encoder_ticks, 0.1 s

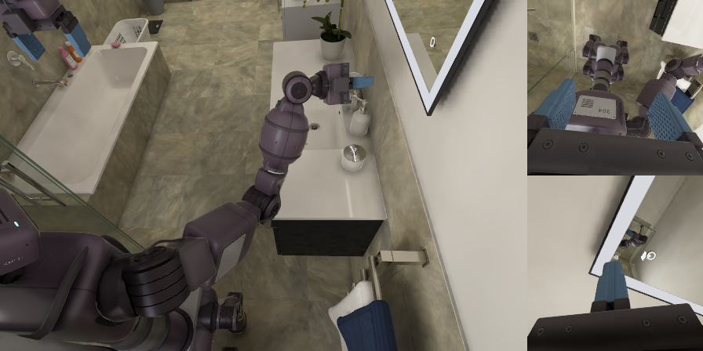R joints 45 29 33 95 124 73 80, 545 -687 828, 11 -99 -4, 60 3 80, 0. L joints 147 39 -103 74 -32 98 -121, 458 -34 1017, 0 0 -100, 0 -100 0, 94. Torso joints 319. Camera -60 -508 1317, 55 11 -83, 5 -99 -10
2561,2379,2429,3124,3455,2875,2958,0,3724,2488,881,2884,1688,3167,675,94,319

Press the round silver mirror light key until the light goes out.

2624,2441,2426,3024,3425,2858,2980,0,3724,2488,881,2883,1688,3168,675,94,319
